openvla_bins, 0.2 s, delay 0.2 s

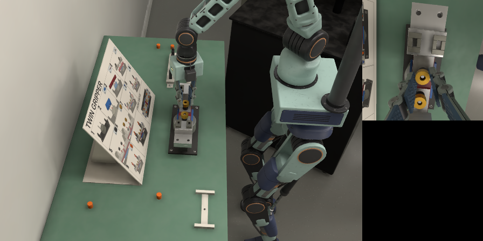R 15 -70 1473, -1 69 73, 95 -22 22, 24. Base. Camera 1144, 1 -69 -73

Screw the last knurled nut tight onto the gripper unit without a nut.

128 128 128 127 184 188 27 128 128 128
